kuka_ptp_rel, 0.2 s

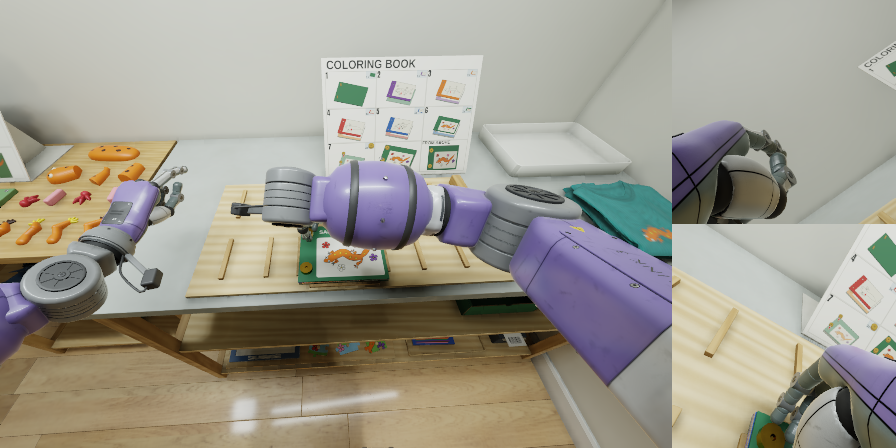R joints 96 15 -83 102 31 -98 93, 519 33 44, 0 0 -100, 98 -22 0, 17, tips 13 29 124, 23 66 126, 5 55 122, -10 43 56. L joints 59 79 -60 121 -44 -40 117, 552 293 114, 75 -8 -66, -66 7 -75, 0, tips 33 -78 95, 29 -110 121, 5 -40 64, -10 -38 59. Torso joints 382. Base. Head -3 49. Camera 178 -5 458, 65 -4 -76, -6 -100 0

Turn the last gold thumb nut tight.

R: PTP_REL {A1 -0.01, A2 0.09, A3 0.01, A4 0.17, A5 -0.01, A6 -0.05, A7 0.05}
R: GRIP(26.8)
R: SET_thumb({thumb_x 0.3, thumb_y -1.7, thumb_z 0.1})
R: SET_middle({middle_x 0.9, middle_y 8.3, middle_z 1.5})
R: SET_ring({ring_x 0.0, ring_y -2.6, ring_z 5.0})
L: PTP_REL {A1 0.00, A2 0.04, A3 -0.01, A4 0.14, A5 0.05, A6 -0.10, A7 -0.09}
